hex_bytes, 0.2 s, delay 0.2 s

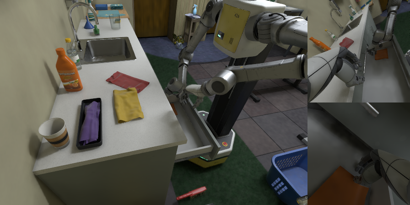R 66 845 890, -4 100 -2, -96 -5 -29, 15, tips 16 35 134, 24 66 136, 6 66 135, -11 66 131. L 202 533 603, -4 100 4, 68 6 -73, 30, tips 15 -27 134, 25 -73 135, 6 -74 135, -11 -74 131. Base. Camera 1505, 2 66 75, 100 -3 0

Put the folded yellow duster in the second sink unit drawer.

7F68048067F87F67FED8D800800800800800800800800800800800800800800800800800800B59800800800800800800800800800800800800800800800
